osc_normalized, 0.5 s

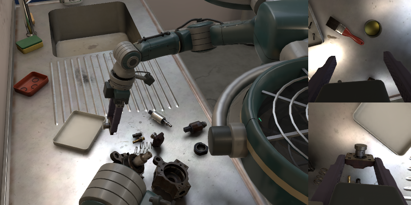R 460 -228 90, 25 6 -97, 24 -97 0, 48. L 395 301 258, 0 0 -100, 0 -100 0, 80. Camera 356 523 814, -2 -75 -66, -100 3 -1

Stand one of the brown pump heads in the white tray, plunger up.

[0.320, -0.189, -0.018, 0.037, -0.404, -0.387, 0.02, 0.000, 0.000, 0.000, 0.000, 0.000, 0.000, -1.00]
